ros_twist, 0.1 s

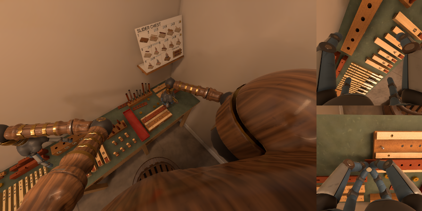R 602 -366 844, -1 2 -100, 53 85 1, 11, tips 0 -16 176, 15 0 176, 0 15 176, -16 0 176. L 536 541 980, 0 0 -100, 0 -100 0, 195, tips 0 110 179, 110 0 179, 0 -110 179, -110 0 179. Base. Head -25 56. Camera 101 -32 1716, 50 -24 -83, -42 -91 0

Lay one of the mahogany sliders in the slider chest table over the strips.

right_twist: {linear: {x: -0.015, y: 0.000, z: 0.001}, angular: {x: -0.03, y: -0.47, z: -0.09}}
right_gripper: {position: 0.000}
right_thumb: {thumb_x: 0.000, thumb_y: 0.000, thumb_z: 0.000}
right_index: {index_x: 0.000, index_y: 0.000, index_z: 0.000}
right_middle: {middle_x: 0.000, middle_y: 0.000, middle_z: 0.000}
right_ring: {ring_x: 0.000, ring_y: 0.000, ring_z: 0.000}
left_twist: {linear: {x: 0.000, y: 0.000, z: 0.000}, angular: {x: 0.00, y: 0.00, z: 0.00}}
left_gripper: {position: 0.195}
left_thumb: {thumb_x: 0.000, thumb_y: 0.000, thumb_z: 0.000}
left_index: {index_x: 0.000, index_y: 0.000, index_z: 0.000}
left_middle: {middle_x: 0.000, middle_y: 0.000, middle_z: 0.000}
left_ring: {ring_x: 0.000, ring_y: 0.000, ring_z: 0.000}
cmd_vel: {linear: {x: 0.000, y: 0.000}, angular: {z: 0.00}}
head: {pan: 0.00, tilt: 0.00}
